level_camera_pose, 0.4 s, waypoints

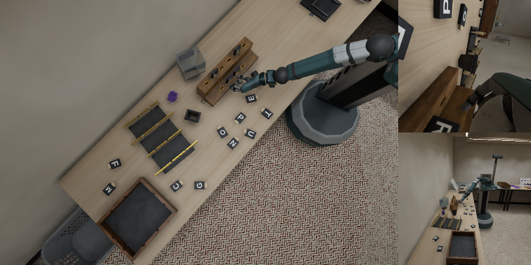R 182 1133 487, -65 54 54, -66 -6 -75, 32, tips 15 14 124, 15 79 126, 6 43 73. Base. Camera 1221, 0 98 19, 100 0 0
R546783372435554554434494425032t500500500i500500500m500500500 B500500500

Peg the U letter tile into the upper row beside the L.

R556786338433562541445496417040t501495500i500505500
